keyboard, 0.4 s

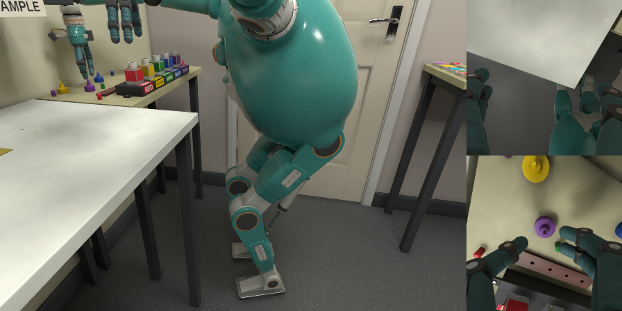R -501 194 977, 1 100 1, -29 0 96, 38, tips 0 -29 144, 12 26 146, -12 26 146. L -209 41 622, 0 100 0, -10 0 100, 126, tips 0 75 145, 12 -74 147, -12 -74 147. Base. Camera 1056, 0 46 89, 100 -1 0

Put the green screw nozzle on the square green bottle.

R> z10 thumb 0 -5 1 index 0 5 1 middle 0 5 1
